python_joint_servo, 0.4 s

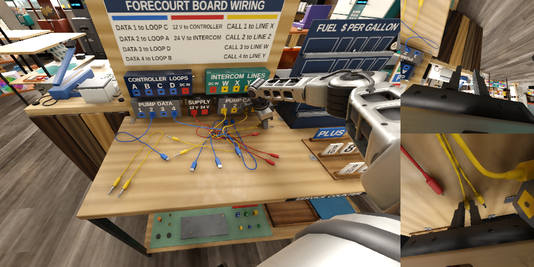R joints 84 52 -110 57 77 -79 120, 489 -528 24, -13 -40 -91, 95 -32 0, 12. L joints 32 71 -12 129 63 -87 41, 445 330 240, 64 0 -76, -1 100 0, 27. Torso joints 441. Base. Head -23 43. Camera 116 -33 470, 67 -29 -68, -39 -92 0
right.servo_j([1.471, 0.900, -1.915, 0.993, 1.350, -1.374, 2.086])
right.gripper.move(0.012)
left.servo_j([0.559, 1.244, -0.209, 2.254, 1.095, -1.515, 0.714])
left.gripper.move(0.027)
torso.move(0.441)
base.move(0.000, 0.000, 0.000)
head.move(-0.403, 0.750)

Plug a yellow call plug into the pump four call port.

right.servo_j([1.551, 0.963, -1.903, 1.132, 1.305, -1.423, 2.023])
right.gripper.move(0.000)
